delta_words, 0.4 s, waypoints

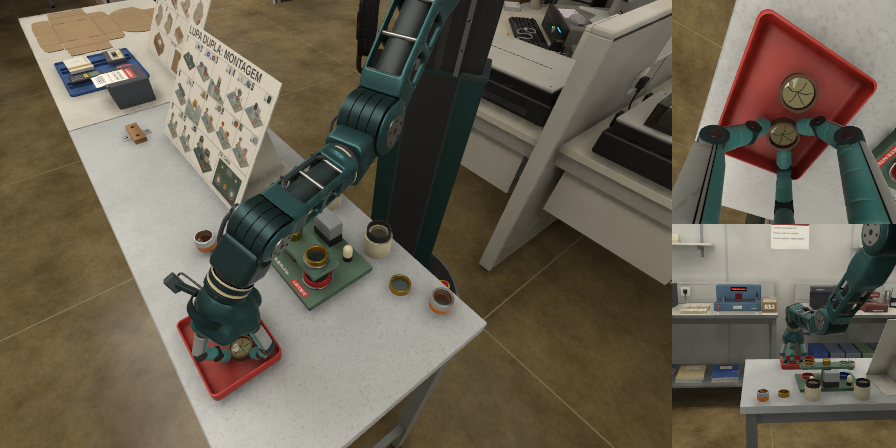R -146 568 268, 0 100 0, 81 0 58, 35, tips 0 -27 152, 22 13 152, -22 13 152. Base. Camera 588, 1 73 69, 100 -1 0

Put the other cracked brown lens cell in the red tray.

R down 2 tipaway 0 open 3t500498500i501500500m499501500 B500500500
